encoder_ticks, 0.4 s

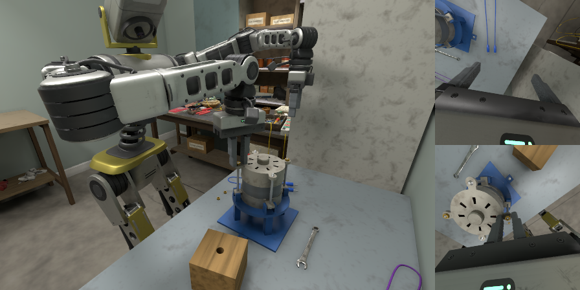R joints 89 32 -84 102 -90 96 111, 432 -101 189, 0 0 -100, -66 -75 0, 19. L joints 114 33 -111 79 -69 88 -139, 518 194 258, 0 0 -100, 0 100 0, 110. Torso joints 418. Base. Camera 592 -540 426, -41 83 -39, 90 43 -2
3057,2412,1097,3204,1025,3136,3307,19,3348,2427,789,2944,1262,3045,470,110,418,0,0,2048

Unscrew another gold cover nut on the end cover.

3056,2412,1100,3205,1023,3138,3575,0,3348,2427,789,2944,1263,3045,470,110,418,0,0,2048
